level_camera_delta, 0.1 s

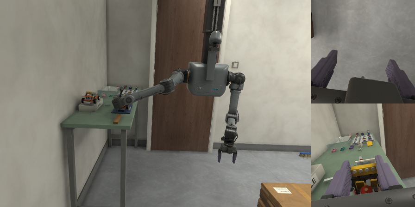R -244 358 1576, -2 0 100, 100 0 2, 45. L 543 742 1343, 0 100 0, -100 0 4, 94. Base. Camera 1325, 1 25 97, 100 -5 0

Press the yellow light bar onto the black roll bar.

R500504500500500500490 L500500500
